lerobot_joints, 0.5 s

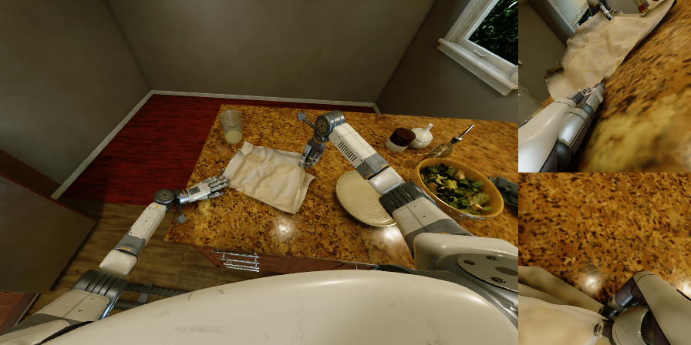R joints 40 37 -34 81 51 -91 64, 576 -269 1019, -33 49 -81, 66 -50 -57, 0, tips 13 42 125, 20 50 126, 4 51 127, -12 47 121, -28 49 109. L joints 20 25 -30 65 -82 48 94, 550 136 868, 17 -38 -91, -40 82 -41, 30, tips 56 -104 74, 27 -144 97, 5 -153 102, -18 -145 97, -40 -123 85. Torso joints 894. Base. Head -9 53. Camera 122 -12 1598, 59 -9 -80, -16 -99 0
{"right_j1.pos": 39.9, "right_j2.pos": 37.1, "right_j3.pos": -34.3, "right_j4.pos": 80.9, "right_j5.pos": 51.2, "right_j6.pos": -91.1, "right_j7.pos": 64.4, "right_grip.pos": 0, "right_thumb_x.pos": 12.9, "right_thumb_y.pos": 41.6, "right_thumb_z.pos": 125.0, "right_index_x.pos": 19.9, "right_index_y.pos": 50.4, "right_index_z.pos": 125.6, "right_middle_x.pos": 4.0, "right_middle_y.pos": 50.8, "right_middle_z.pos": 126.6, "right_ring_x.pos": -12.0, "right_ring_y.pos": 47.2, "right_ring_z.pos": 121.3, "right_little_x.pos": -27.8, "right_little_y.pos": 48.8, "right_little_z.pos": 109.5, "left_j1.pos": 19.8, "left_j2.pos": 25.3, "left_j3.pos": -29.9, "left_j4.pos": 64.8, "left_j5.pos": -81.7, "left_j6.pos": 48.3, "left_j7.pos": 94.5, "left_grip.pos": 31, "left_thumb_x.pos": 55.6, "left_thumb_y.pos": -104.1, "left_thumb_z.pos": 74.1, "left_index_x.pos": 26.7, "left_index_y.pos": -143.8, "left_index_z.pos": 96.7, "left_middle_x.pos": 4.7, "left_middle_y.pos": -153.4, "left_middle_z.pos": 101.8, "left_ring_x.pos": -17.9, "left_ring_y.pos": -144.5, "left_ring_z.pos": 97.0, "left_little_x.pos": -39.6, "left_little_y.pos": -122.9, "left_little_z.pos": 85.0, "t1.pos": 894.4, "forward.pos": 0.0, "left.pos": 0.0, "turn_left.pos": 0.0, "pan.pos": -9.1, "tilt.pos": 53.1}

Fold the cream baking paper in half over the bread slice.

{"right_j1.pos": 37.8, "right_j2.pos": 37.4, "right_j3.pos": -32.3, "right_j4.pos": 76.0, "right_j5.pos": 53.5, "right_j6.pos": -93.2, "right_j7.pos": 68.8, "right_grip.pos": 0, "right_thumb_x.pos": 17.3, "right_thumb_y.pos": 62.2, "right_thumb_z.pos": 117.2, "right_index_x.pos": 19.4, "right_index_y.pos": 37.3, "right_index_z.pos": 120.9, "right_middle_x.pos": 4.8, "right_middle_y.pos": 43.3, "right_middle_z.pos": 123.5, "right_ring_x.pos": -12.1, "right_ring_y.pos": 47.1, "right_ring_z.pos": 121.3, "right_little_x.pos": -27.8, "right_little_y.pos": 48.8, "right_little_z.pos": 109.5, "left_j1.pos": 20.2, "left_j2.pos": 25.4, "left_j3.pos": -30.6, "left_j4.pos": 64.5, "left_j5.pos": -82.7, "left_j6.pos": 48.2, "left_j7.pos": 95.6, "left_grip.pos": 28, "left_thumb_x.pos": 55.8, "left_thumb_y.pos": -103.7, "left_thumb_z.pos": 74.0, "left_index_x.pos": 26.6, "left_index_y.pos": -143.4, "left_index_z.pos": 97.2, "left_middle_x.pos": 4.3, "left_middle_y.pos": -148.4, "left_middle_z.pos": 107.5, "left_ring_x.pos": -17.5, "left_ring_y.pos": -143.8, "left_ring_z.pos": 99.0, "left_little_x.pos": -39.5, "left_little_y.pos": -122.9, "left_little_z.pos": 85.1, "t1.pos": 894.2, "forward.pos": 0.0, "left.pos": 0.0, "turn_left.pos": 0.0, "pan.pos": -9.2, "tilt.pos": 53.1}
